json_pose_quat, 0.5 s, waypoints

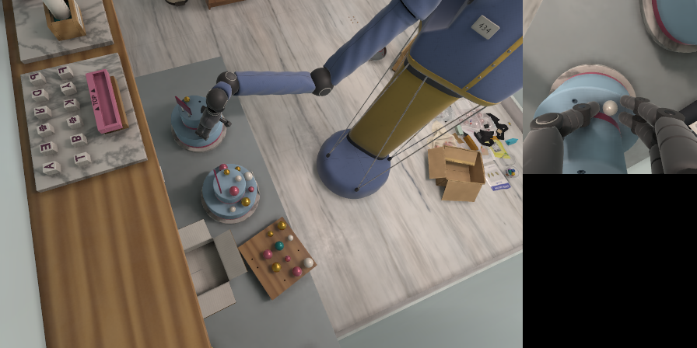R 755 -729 135, 10 -22 -97, 99 12 7, 32, tips 0 -29 176, 15 26 178, -15 26 178. Base. Camera 1157 -250 1262, -31 -13 -94, -57 82 7
{"arm": {"position": [0.755, -0.729, 0.135], "rotation": [0.112, 0.663, 0.739, -0.051], "gripper": 0.032, "thumb": [0.000, -0.029, 0.176], "index": [0.015, 0.026, 0.178], "middle": [-0.015, 0.026, 0.178]}, "base": [0.000, 0.000, 0.000]}

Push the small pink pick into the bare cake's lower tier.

{"arm": {"position": [0.762, -0.717, 0.174], "rotation": [0.126, 0.649, 0.749, -0.048], "gripper": 0.031, "thumb": [0.000, -0.027, 0.177]}}
